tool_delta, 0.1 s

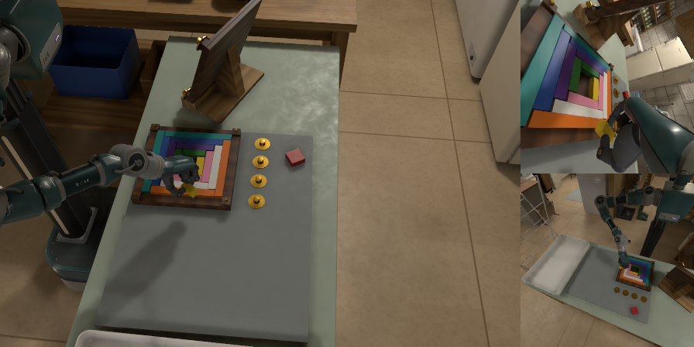R -191 1064 727, 33 91 -24, 59 0 81, 8, tips 18 30 107, 18 62 108, 6 44 63, -10 42 56, -22 42 51. Base. Camera 1144, 0 81 59, 100 1 0

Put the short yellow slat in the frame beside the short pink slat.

R524520489492502482492t500507496i501491496m500500501r500500500l501500501 B500500500
